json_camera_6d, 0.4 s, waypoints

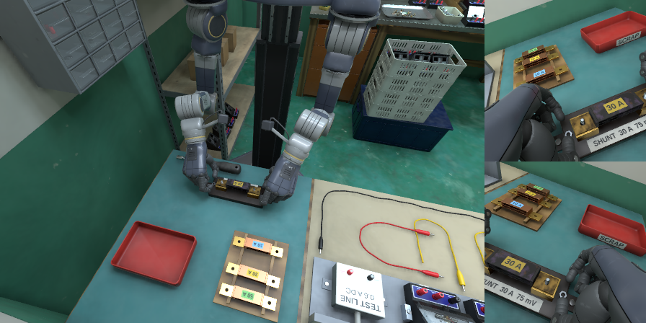R -87 67 737, 37 67 65, -25 74 -62, 13, tips 18 27 106, 17 67 108, 6 44 74, -10 41 65, -21 39 60. L 60 94 707, -35 52 77, 26 -74 62, 13, tips 18 -27 106, 18 -67 107, 6 -44 74, -10 -40 66, -22 -39 59. Base. Camera 633, 0 -64 -77
{"right": {"position": [-0.087, 0.067, 0.737], "rotation": [0.894, -0.065, -0.442, -0.253, 0.742, -0.621], "gripper": 0.013, "thumb": [0.018, 0.027, 0.106], "index": [0.017, 0.067, 0.108], "middle": [0.006, 0.044, 0.074], "ring": [-0.010, 0.041, 0.065], "little": [-0.021, 0.039, 0.060]}, "left": {"position": [0.060, 0.094, 0.707], "rotation": [-0.899, -0.419, -0.127, 0.258, -0.742, 0.620], "gripper": 0.013, "thumb": [0.018, -0.027, 0.106], "index": [0.018, -0.067, 0.107], "middle": [0.006, -0.044, 0.074], "ring": [-0.010, -0.040, 0.066], "little": [-0.022, -0.039, 0.059]}, "base": [0.000, 0.000, 0.000]}

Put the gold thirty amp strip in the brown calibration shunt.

{"right": {"position": [-0.071, 0.039, 0.696], "rotation": [0.930, 0.015, -0.367, -0.255, 0.747, -0.614], "gripper": 0.013, "thumb": [0.017, 0.027, 0.107], "index": [0.018, 0.067, 0.108], "middle": [0.006, 0.044, 0.074], "ring": [-0.010, 0.041, 0.066], "little": [-0.021, 0.039, 0.060]}, "left": {"position": [0.061, 0.119, 0.633], "rotation": [-0.936, -0.351, -0.022, 0.263, -0.739, 0.620], "gripper": 0.013, "thumb": [0.017, -0.027, 0.107], "index": [0.018, -0.066, 0.107], "middle": [0.006, -0.044, 0.074], "ring": [-0.010, -0.040, 0.066], "little": [-0.022, -0.039, 0.060]}, "base": [0.000, 0.000, 0.000]}
